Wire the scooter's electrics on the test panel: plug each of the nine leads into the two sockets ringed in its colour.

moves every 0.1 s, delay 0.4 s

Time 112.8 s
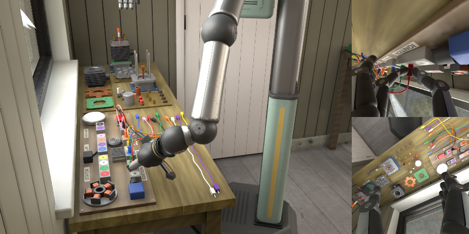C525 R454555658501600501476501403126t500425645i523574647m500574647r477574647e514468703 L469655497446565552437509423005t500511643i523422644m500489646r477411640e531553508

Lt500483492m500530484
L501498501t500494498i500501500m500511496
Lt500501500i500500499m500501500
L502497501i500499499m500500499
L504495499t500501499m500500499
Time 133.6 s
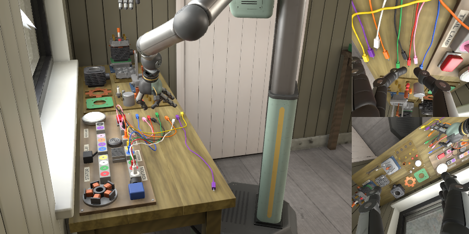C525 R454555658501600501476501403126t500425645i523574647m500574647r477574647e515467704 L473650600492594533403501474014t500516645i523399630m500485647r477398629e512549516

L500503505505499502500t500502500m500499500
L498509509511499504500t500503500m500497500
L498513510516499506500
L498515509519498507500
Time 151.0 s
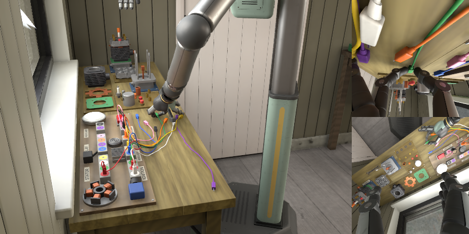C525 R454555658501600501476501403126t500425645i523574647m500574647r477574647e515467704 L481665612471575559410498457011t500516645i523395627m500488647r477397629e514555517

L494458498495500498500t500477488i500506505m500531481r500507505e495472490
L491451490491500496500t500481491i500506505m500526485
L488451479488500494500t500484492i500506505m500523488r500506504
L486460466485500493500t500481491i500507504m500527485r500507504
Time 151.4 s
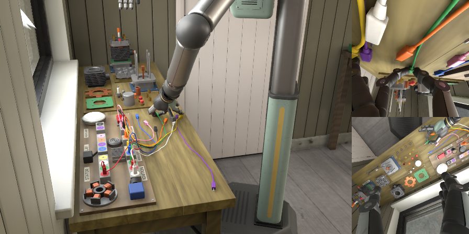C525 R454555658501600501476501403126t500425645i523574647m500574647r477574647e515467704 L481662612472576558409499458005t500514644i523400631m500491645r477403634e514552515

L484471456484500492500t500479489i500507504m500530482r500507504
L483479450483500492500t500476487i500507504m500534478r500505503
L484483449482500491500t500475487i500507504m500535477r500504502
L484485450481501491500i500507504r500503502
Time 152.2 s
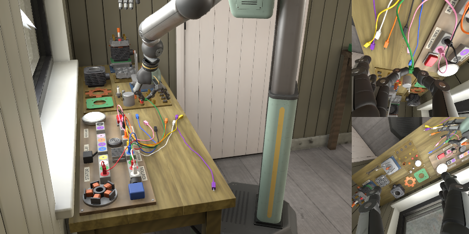C525 R454555658501600501476501403126t500425645i523574647m500574647r477574647e515467704 L470635586486595528409499458005t500513644i523414641m500491646r477417643e514531508

L488494458481521496500r500501500e482496513
L489495459481524497500r500503501e483491512
L490496460482525499500e486487510
L491497460482526501500e493487504
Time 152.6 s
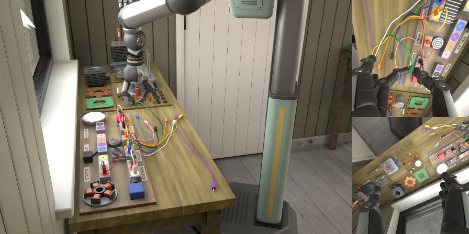C525 R454555658501600501476501403126t500425645i523574647m500574647r477574647e515467704 L463630564499600501405499468005t500513644i523421645m500491646r477419644e507529512

L492498461483527502500e502494497
L493499460484527504500e511499492
L493500461485527506500
L492500461487527507500
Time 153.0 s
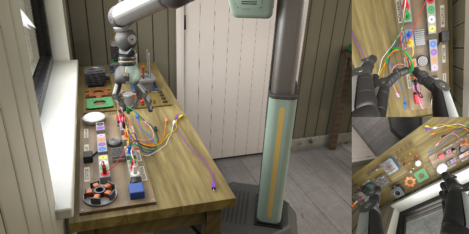C525 R454555658501600501476501403126t500425645i523574647m500574647r477574647e515467704 L458628546499597475400499502005t500513644i523422645m500491646r477421644e502525516

L493500461488526508500
L494500461489525508500
L494501462491523508500
L493503465493521509500
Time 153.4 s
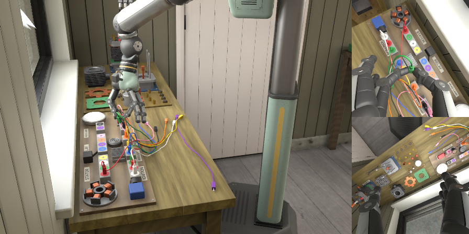C525 R454555658501600501476501403126t500425645i523574647m500574647r477574647e515467704 L453628528480588457409500542005t500513644i523422645m500491646r477422645e507523512

L494512469494519509500
L495522474495518509500
L496528482496516508500
L498531492497512507500
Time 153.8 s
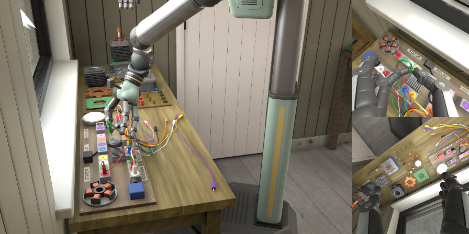C525 R454555658501600501476501403126t500425645i523574647m500574647r477574647e515467704 L449629511455578456431501572005t500513644i523422645m500491646r477422645e526522501

L500529499498508505500
L502523501e483517509
L502513501t500481491i500502501m500528484r500502501
L503505501t500487495i500504502m500520490r500504502
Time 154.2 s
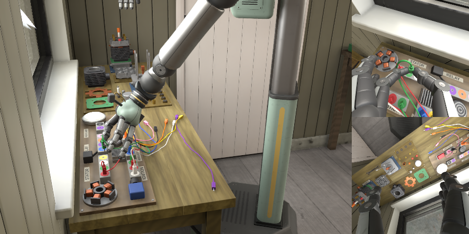C525 R454555658501600501476501403126t500425645i523574647m500574647r477574647e515468704 L447638500437569464451501587005t500513644i523422645m500491646r477422645e532524499

Lt500489496i500502501m500517492r500502501
L501499501
Li500499499r500499499
L501500500
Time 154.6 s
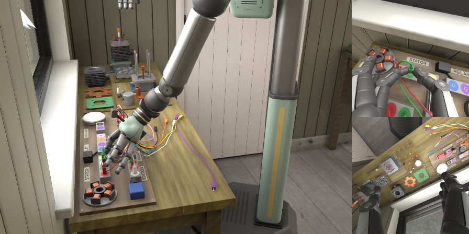C525 R454555658501600501476501403126t500425645i523574647m500574647r477574647e515467704 L447648499432566468457501590005t500513644i523422645m500491646r477422645e525530503

L501500500499500499500
L501501500498500499500
L501502500
L501503500
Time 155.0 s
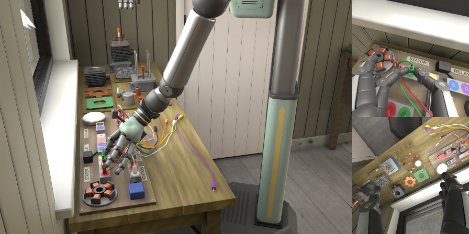C525 R454555658501600501476501403126t500425645i523574647m500574647r477574647e515467704 L446648499432566468457500590006t500514645i523424646m500490646r477424646e525530503

L501504501
L501504501
L501505500
L501504500t500487494i500499500m500520490r500499500
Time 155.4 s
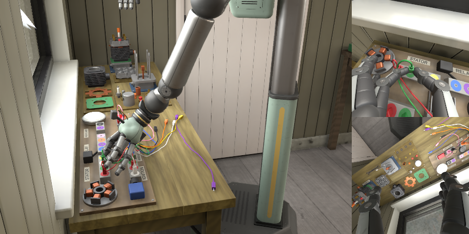C525 R454555658501600501476501403126t500425645i523574647m500574647r477574647e515467704 L446650499433566467457502590006t500514645i523424645m500490646r477424645e524531503

Lt500484493m500523488
Lt500482491m500527485
Lt500479490m500530482
Lt500476488m500534478
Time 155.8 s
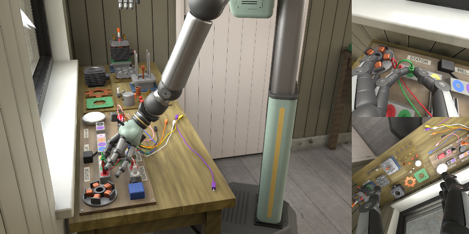C525 R454555658501600501476501403126t500425645i523574647m500574647r477574647e515467704 L446651499433566466457502590006t500514645i523424645m500490646r477424645e522532504

L502503500t500475487m500536476
L502505500
L501508500
L500508500
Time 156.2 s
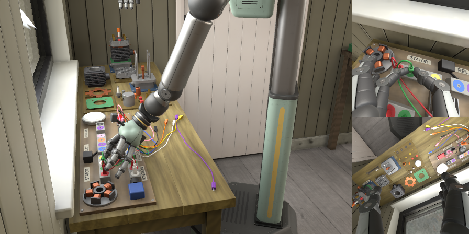C525 R454555658501600501476501403126t500425645i523574647m500574647r477574647e514467704 L446651499432566466457502590005t500513644i523422645m500490646r477423645e522532504

L502509500
L502511500
L501512499
L500514499
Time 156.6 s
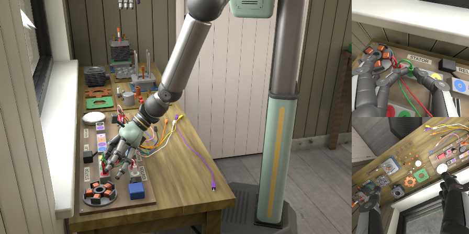C525 R454555658501600501476501403126t500425645i523574647m500574647r477574647e514467704 L446653499432565466457502590005t500513644i523423645m500490646r477423645e521533505

L501512500
hold
hold
hold
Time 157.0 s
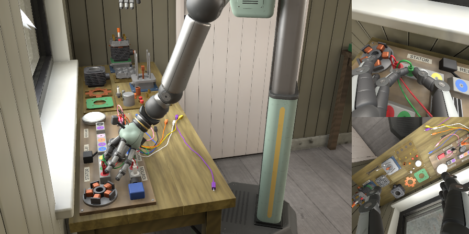C525 R455555659500600501476501403126t500425645i523574647m500574647r477574647e514467703 L446654499432565466457502590005t500513644i523423645m500490646r477423645e520535506

L502505500
L503499500
L503497500
L503496500
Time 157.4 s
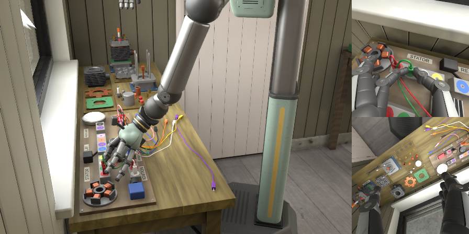C525 R455555659500600501476501403126t500425645i523574647m500574647r477574647e514467703 L446654499432565466457503590005t500512644i523423645m500490646r477423645e520535506

hold
hold
hold
hold
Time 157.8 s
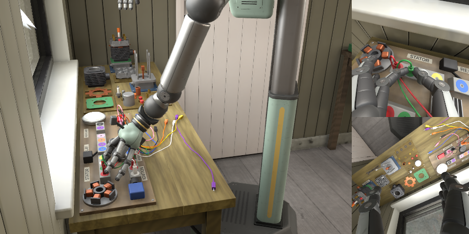C525 R454555658501600501476501403126t500425645i523574647m500574647r477574647e514468703 L446654499433566467457503590005t500513644i523423645m500490646r477423645e521534505

L502498500t500476487r500499500
Lt500482491i500493497m500528484r500493497
L503496501t500494497i500484491m500510495r500483491
L504493502t500502500i500484491m500496500r500481488
L506483505t500503501i500487491m500495501r500482487
L508473510500499500500t500503501i500487490m500495500r500486488
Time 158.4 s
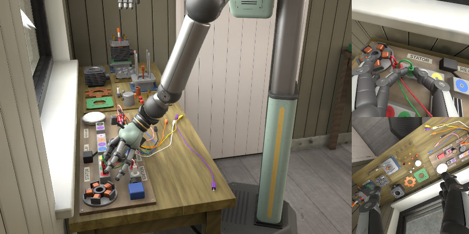C525 R454555658501600501476501403126t500425645i523574647m500574647r477574647e515467704 L446654499433566467457502590005t500513644i523423645m500490646r477423645e521533505

L509467522503495496500r500487489
L506465532506491491500t500501500m500499500r500494495
L503468530507489488500r500499500
L501471524508488488500r500503503
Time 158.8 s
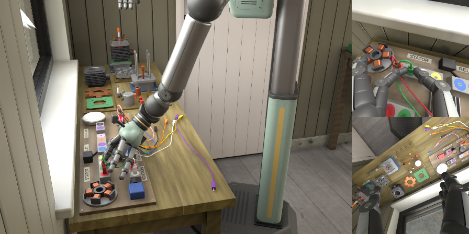C525 R454555658501600501476501403126t500425645i523574647m500574647r477574647e515467704 L447651500433566466457503590010t500515644i523407637m500487646r477405635e523532504

L502474520509487487500
L511478522512484485500
L521481526515480483500
L528487527518478482500r500498498
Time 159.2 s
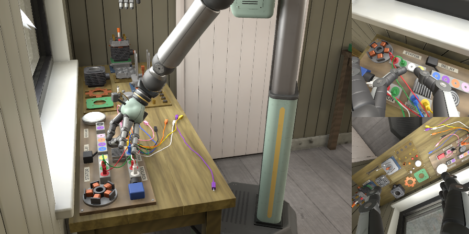C525 R455555658500600501476501403126t500425645i523574647m500574647r477574647e515467704 L450638511444575464448502585014t500517645i523398630m500485647r477394626e530524500

L530494527519478483500
L530498527521478484500
L530499527522478486500
L529500527523479489500
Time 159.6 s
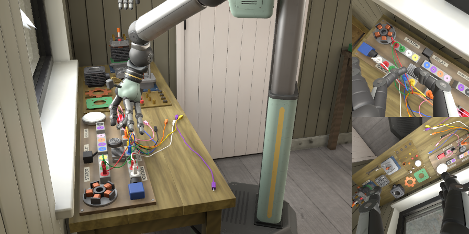C525 R454555658501600501476501403126t500425645i523574647m500574647r477574647e515467704 L454629520469590469430500571014t500516645i523398629m500485647r477399631e525522502

L530502530523479491500
L530504535522480493500
L529507540521483494500
L528510546516487496500
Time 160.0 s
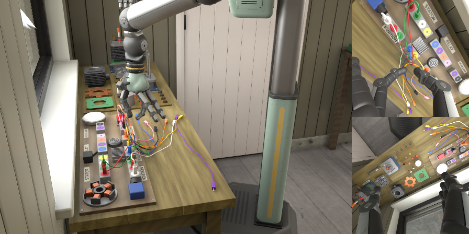C525 R454555658501600501476501403126t500425645i523574647m500574647r477574647e515467704 L467627532497600493411500545014t500516645i523398629m500485647r477399631e525521502

L527513552510492498500
L525516558505496500500
L524519559
L521521555501500500500e467516514
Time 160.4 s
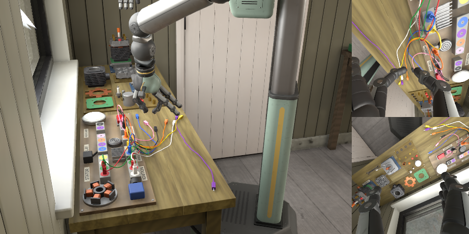C525 R454555658501600501476501403126t500425645i523574647m500574647r477574647e515467704 L480629547505597524402500519014t500516645i523398629m500485647r477399631e532520499

L520523551
L516522542
L515523533
L510518523
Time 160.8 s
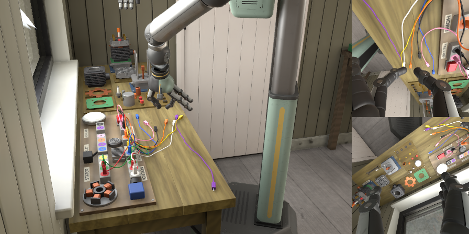C525 R454555658501600501476501403126t500425645i523574647m500574647r477574647e515467704 L490636570504594533401500511014t500516645i523398629m500485647r477399631e527524501

L507514516
L504507508
hold
hold
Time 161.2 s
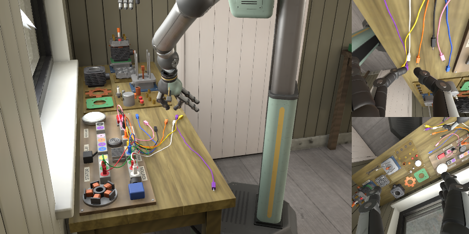C525 R454555658501600501476501403126t500425645i523574647m500574647r477574647e515467704 L497648590504594534401501511014t500516645i523398629m500485647r477399631e512533510

L499504495506500499500t500502500m500498500
L497509489513501499500t500503500m500497500
L496514483517501499500
L496516482519501499500
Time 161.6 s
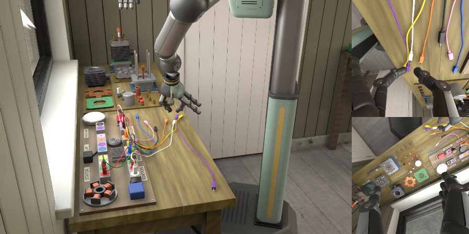C525 R454555658501600501476501403126t500425645i523574647m500574647r477574647e515467704 L498651593504594534401500511014t500516645i523398629m500485647r477399631e510535512

L497520486518502499500
L498521491514502500500
L499518497508501500500
L501513500
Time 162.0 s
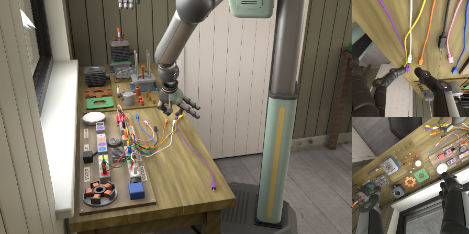C525 R454555658501600501476501403126t500425645i523574647m500574647r477574647e515467704 L497654589506588548401500512018t500518645i523398629m500483647r477399631e515535508

L502507501
L504502502
L507500502
L510500504
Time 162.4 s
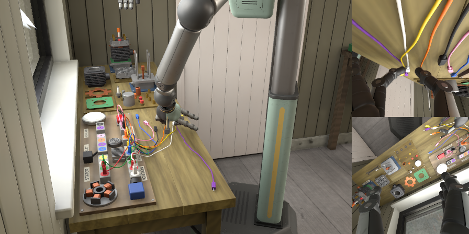C525 R454555658501600501476501403126t500425645i523574647m500574647r477574647e515467704 L496663585509576565401499514020t500519645i523398629m500482647r477399631e515540510

L510500508
L508500513e495501503
L506500516m500497501
L504500516m500496502
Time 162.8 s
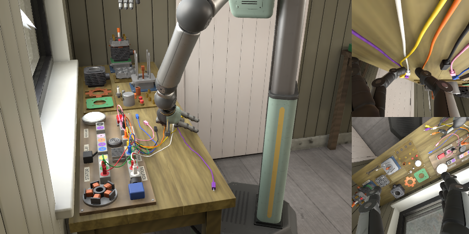C525 R454555658501600501476501403126t500425645i523574647m500574647r477574647e515467704 L497665585509576565401499514018t500519645i523398629m500483646r477399631e515541511

L502499512
L500500507m500496502
L499502502
L500503500
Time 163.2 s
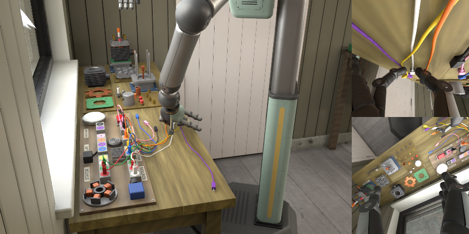C525 R454555658501600501476501403126t500425645i523574647m500574647r477574647e515467704 L500665590508576565401499514017t500519645i523398629m500484646r477399631e514542511

L500504500
hold
hold
L500502500t500499501m500500501r500498498
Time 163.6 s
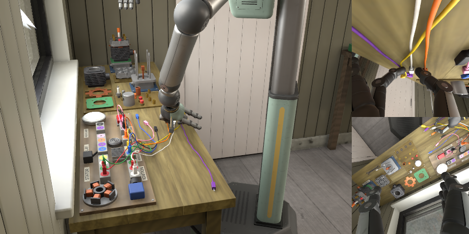C525 R454555658501600501476501403126t500425645i523574647m500574647r477574647e515467704 L500665592509575565401499514020t500519645i523398629m500482647r477399631e513543512

L501501500t500496500m500504500
L501501500m500505500
Lt500495500r500498498
Lt500495500m500506500
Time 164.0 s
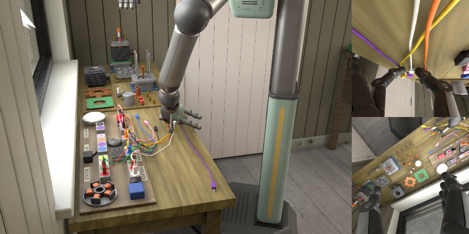C525 R455555658500600501476501403126t500425645i523574647m500574647r477574647e515467704 L499665592509575565401499514020t500519644i523398629m500481646r477399631e512543512

hold
Lm500503500
L499501500500499501500t500491496i500502502m500516493r500499499
Lt500481491i500506505m500531484r500502502
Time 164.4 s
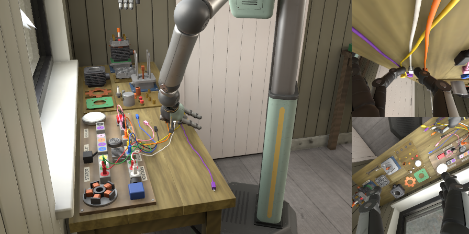C525 R454555658501600501476501403126t500425645i523574647m500574647r477574647e515467704 L500665592509575565401499514015t500515645i523398629m500483647r477400631e513543512

Lt500476486m500539476r500505504
Li500506505r500507505
Lt500477487i500506505r500507505
L500492501i500507505r500507505
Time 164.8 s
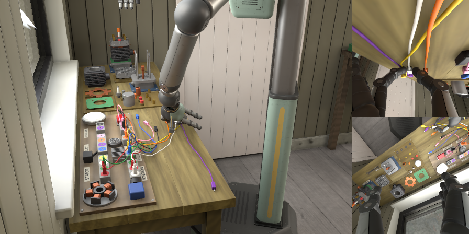C525 R454555658500600501476501403126t500425645i523574647m500574647r477574647e515467704 L500665592509575565401499514010t500512645i523398629m500484647r477400631e513543512

L498481500i500507505r500507504
L496466498496500501500t500481490i500507504m500532482r500507504
L494456496491500501500t500487494i500507504m500524489r500507504
L488452488487500501500t500490496i500507504m500519492r500507504
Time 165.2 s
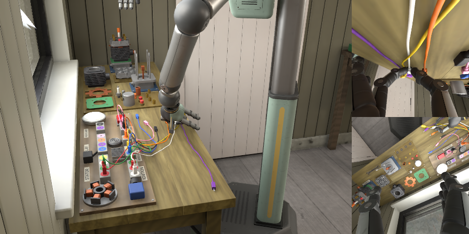C525 R454555658501600501476501403126t500425645i523574647m500574647r477574647e515467704 L499665592508575565401499513005t500510643i523404635m500487646r477407637e513543512

L483455478484501501500t500487494i500507504m500523489r500507503
L477464469482501502500t500484492i500506503m500527486r500504502
L473473462480500502500t500481490m500531483r500502501
L472481460478500502500t500479488i500503501m500534480r500502501
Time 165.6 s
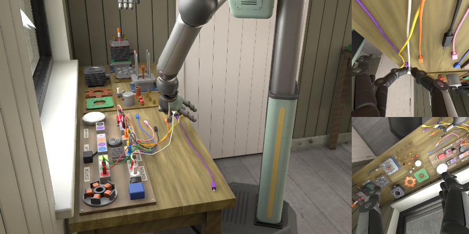C525 R454555658501600501476501403126t500425645i523574647m500574647r477574647e515467704 L497652591507579561401499513005t500510643i523413640m500487646r477415642e517534507

L472484459477500502500t500477486i500503501m500537477
L473486460477503502500m500536477
L474488461476507503500t500477487e476498512
L475490462477511504500e475498514
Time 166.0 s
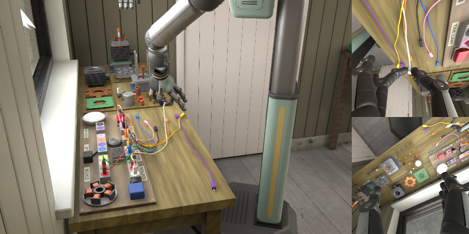C525 R454555658501600501476501403126t500425645i523574647m500574647r477574647e515467704 L488637578505592538401499514005t500510644i523420644m500487646r477420645e522525503

L475492462477515505500e478497512
L477494462478518506500
L478495462479520507500
L479497462481520508500
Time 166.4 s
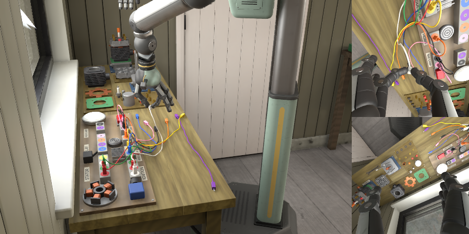C525 R454555658501600501476501403126t500425645i523574647m500574647r477574647e515467704 L475631559502600506402501519005t500510643i523423645m500487646r477422645e516524506

L479499462482521510500
L480500462483522511500
L480501461485522512500
L481502462487521512500
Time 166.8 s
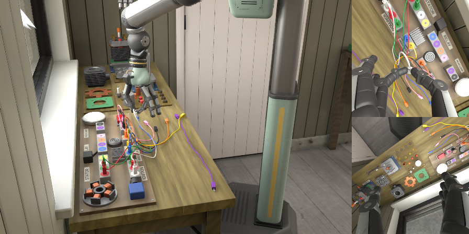C525 R454555658501600501476501403126t500425645i523574647m500574647r477574647e515467704 L464628542491597476410502543005t500510643i523423645m500487646r477422645e511523509

L482502463489519512500
L484508466491517511500
L487518471492515511500
L490526478493514511500
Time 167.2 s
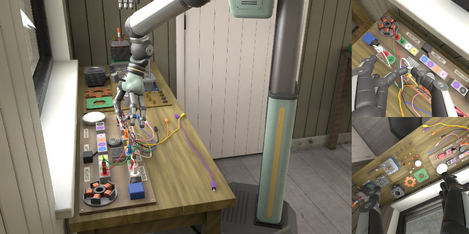C525 R454555658501600501476501403126t500425645i523574647m500574647r477574647e515467704 L454628526467586461428503569005t500510643i523423645m500487646r477422645e518523505

L494530487495512509500
L498531494497508506500
L501528499498505504500
L502521501t500480489m500534480
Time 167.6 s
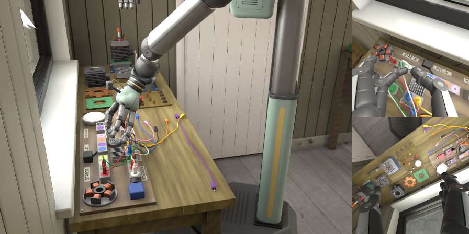C525 R455555658500600501476501403126t500425645i523574647m500574647r477574647e515467704 L446634510442572462448504586005t500510643i523423645m500487646r477422645e529524500

L502511501t500485493i500502501m500526487r500502501
Lt500491496i500503501m500518492r500503501
Li500501501r500501500
hold
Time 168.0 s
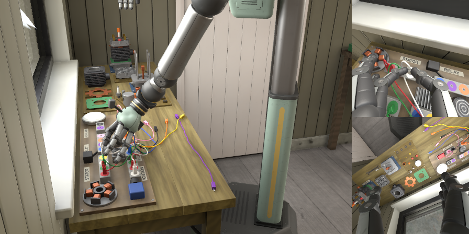C525 R454555658501600501476501403126t500425645i523574647m500574647r477574647e515467704 L444645507434566465457504590005t500510643i523423645m500487646r477422645e523529503

L501499501i500499499r500498499
L499500501
L498500501501500499500
L499501501
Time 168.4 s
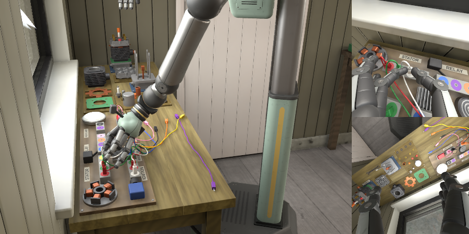C525 R454555658501600501476501403126t500425645i523574647m500574647r477574647e515467704 L445648507433566465458504590006t500511644i523424646m500487646r477425646e522531504

L500502501
L501504501
L501505501t500488495i500499500m500520491
L501506501t500486493m500524488
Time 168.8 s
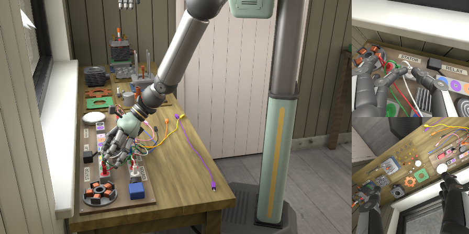C525 R454555658501600501476501403126t500425645i523574647m500574647r477574647e515467704 L444649508434567466458504590006t500511644i523424645m500487646r477423645e521531505

L501508501t500483492m500527486
Lt500481490m500531483
Lt500479489m500534480
Lt500477487m500537477
